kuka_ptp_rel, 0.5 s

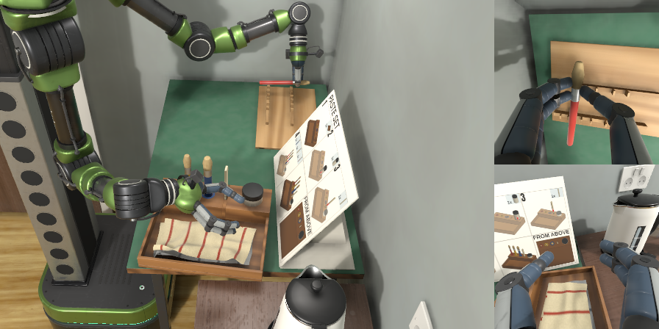R joints 50 -8 128 74 -90 43, 494 -417 187, 93 -16 -32, -17 -99 0, 69, tips 0 -44 145, 12 42 147, -12 43 146. L joints 13 42 67 35 -110 83, 702 313 83, 10 12 -99, -6 -99 -13, 9, tips 0 12 145, 12 -13 147, -12 -13 146. Torso joints 574. Base. Camera 499 -1165 1017, 2 74 -67, 100 1 3

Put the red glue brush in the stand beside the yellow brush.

R: PTP_REL {A1 -0.10, A2 0.04, A3 -0.07, A4 -0.08, A5 0.07, A6 0.01}
R: GRIP(69.9)
L: PTP_REL {A1 -4.26, A2 -15.54, A3 30.19, A4 11.24, A5 1.61, A6 3.45}
L: GRIP(0.0)
